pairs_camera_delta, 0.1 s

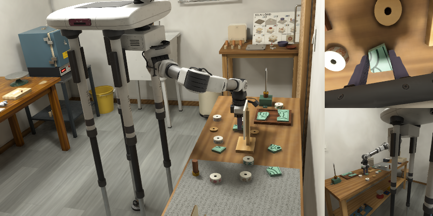R 399 91 1810, 10 91 40, -25 41 -88, 40. Base. Camera 877, -10 -91 -40

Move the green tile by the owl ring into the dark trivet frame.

position x=+1 y=-31 z=-9 rotation rx=+0.1 ry=+1.1 rz=+0.5 grip=-10 | base forward=+0 left=+0 turn_left=+0.0
